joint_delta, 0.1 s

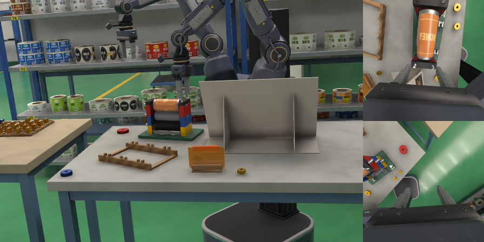R joints 33 13 24 90 -26 76 -4, 427 -375 322, 0 0 -100, 0 -100 0, 70. L joints -33 40 -8 100 -17 50 -23, 436 35 188, 1 1 -100, -88 -48 -1, 67. Torso joints 595. Base. Camera 1567 1494 565, -58 -77 -26, -78 62 -8

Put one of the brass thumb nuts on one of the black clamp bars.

R500501500499500500500500 L515486494470508536497475 B500500500
